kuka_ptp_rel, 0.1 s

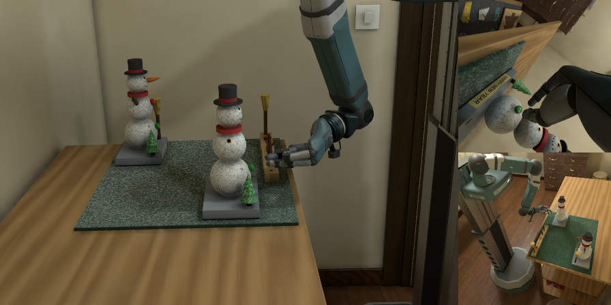R joints -41 100 108 -107 -86, 400 253 99, 98 6 -18, -7 100 -6, 1, tips 15 35 125, 16 60 126, 6 44 73. Torso joints 941. Base. Camera 466 1360 517, 2 -94 -34, -100 -1 -3

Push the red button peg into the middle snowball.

PTP_REL {A1 2.38, A2 -1.74, A3 3.72, A4 0.46, A5 4.04}
GRIP(15.5)
